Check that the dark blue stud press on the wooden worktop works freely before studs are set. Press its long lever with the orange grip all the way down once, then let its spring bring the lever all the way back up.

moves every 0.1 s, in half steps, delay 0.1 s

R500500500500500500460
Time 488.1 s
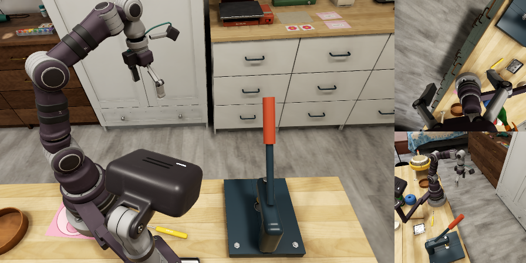C546 R466589373500600500570500429092e432556342

R512498492500498494460
R533492478500494483460
R560486460500488470460
R586480442499484462460
R603476430498482458460
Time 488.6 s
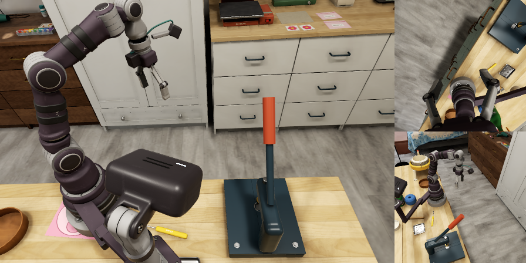C546 R474587368513599500573491433064e432555341

R613474422500482458460
R617474421499482456460
R618476420499482456460
R621476422497484455464
R622478424497484455500
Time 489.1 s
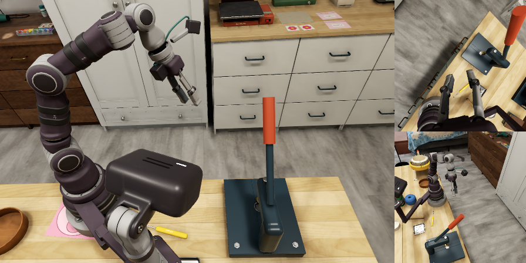C546 R497583352541591504575469442018e436556339

R625480427499484454500
R625482429499482454500
R623488434499482454500
R615494441499482454500
R597502457500484458500
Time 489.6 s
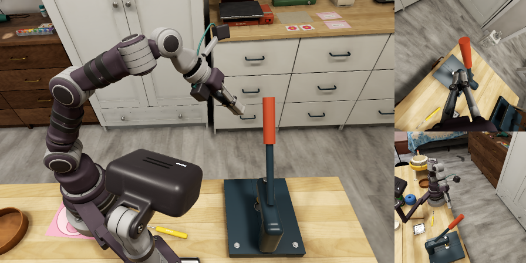C546 R521580338566575509568446451000e447561334

R576508474500486464500
R550508485499490473500
R529506492
hold
hold
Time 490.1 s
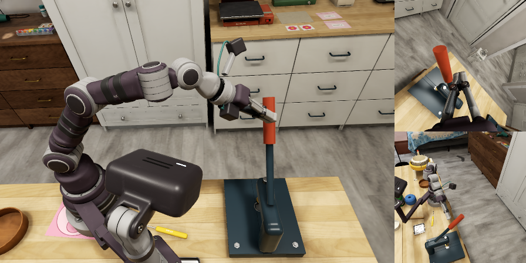C546 R531581335577562514561434456000e451563332

hold
hold
R505508509
R508516518
R510522524
R511524526500498500500
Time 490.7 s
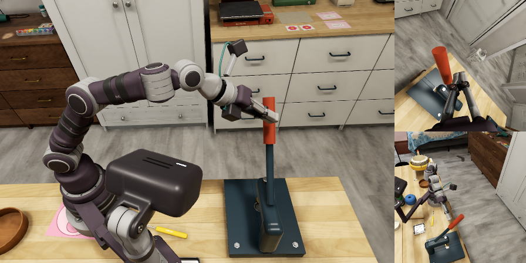C546 R532583336577562514561434456000e451564334

R507530533494494502500
R506538542487488505500
R502552554482484508500
R502564561478480510500
R501576563477476512500
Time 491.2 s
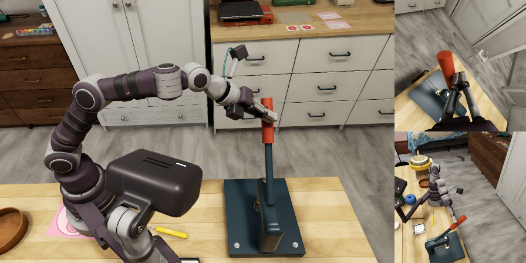C546 R534590344574565514565433464000e453565339

R501584559477476512500
R501588551479476512500
R500586542481478511500
R499576532484482510500
R499564522488484508500
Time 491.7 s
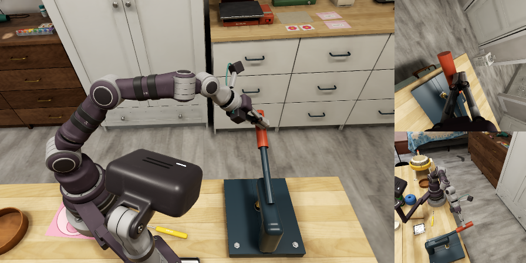C546 R534607355567573515574435486000e457571345

R499546515491488505500
R499532509495492504500
hold
R499510503
hold
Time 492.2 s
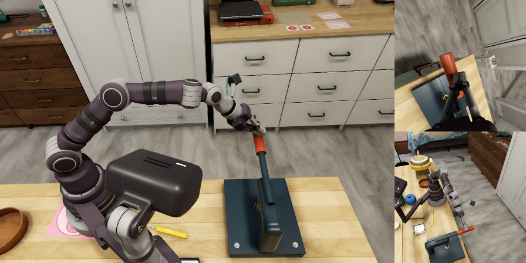C546 R534614357564575515577436494000e458573346

R499508503501498502500
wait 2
R499490498504504501500
R500472494508508499500
R498444484513514495500
R499426473516518492500
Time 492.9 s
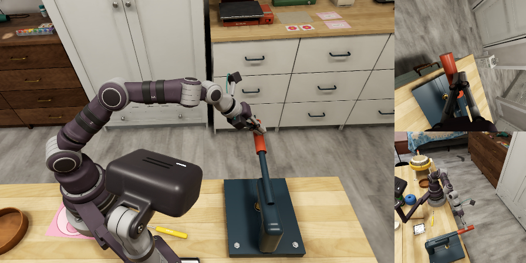C546 R534610356565575515576436490000e457571345

R499414462519522489500
R500412451523524488500
R499414443525526487500
R499420437525526487500
R499430437524524490500
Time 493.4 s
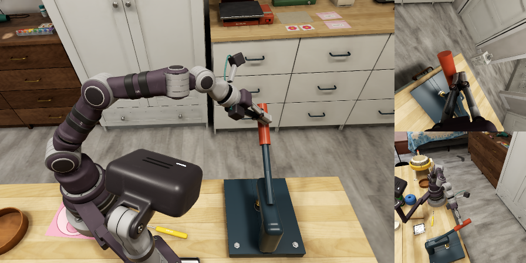C546 R533593347573567515567433469000e453565339

R497440437522520490500
R489446444
R477448453508508497540
R459446461504504499540
R446444466502502499540
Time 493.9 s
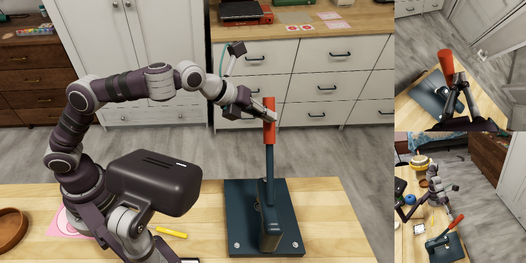C546 R530581336577562514561434457001e449562333

R435448472500500500540
R430452476500500500540
R435460483500500500540
R445470489500500500540
R464482494500500500540
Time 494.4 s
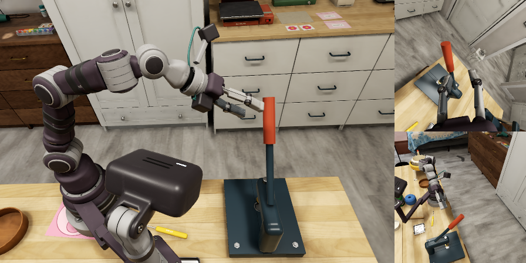C546 R517572332577562514561434456043e438557332

R482492498500500500540
R493498498500500500540
hold
R500500500
hold
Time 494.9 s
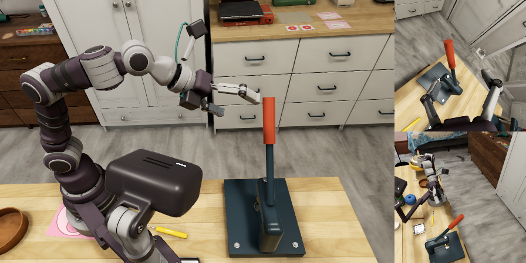C546 R515571331577562514561434456087e436556332

hold
hold
hold
hold
hold
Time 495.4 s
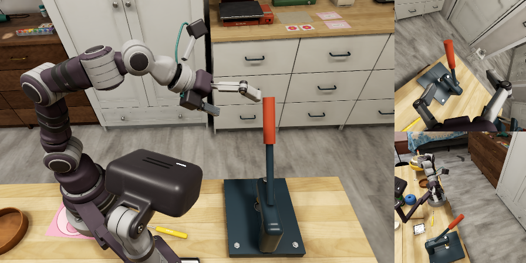C546 R515571332577562514561434456092e436556332

hold
hold
hold
hold
hold
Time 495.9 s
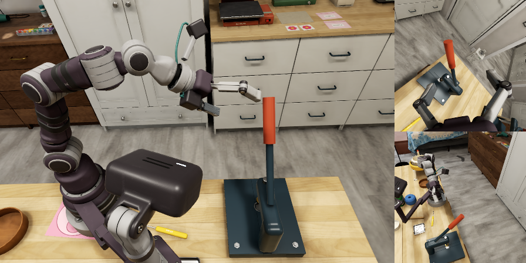C546 R515571331577562514561434456092e436556332

done
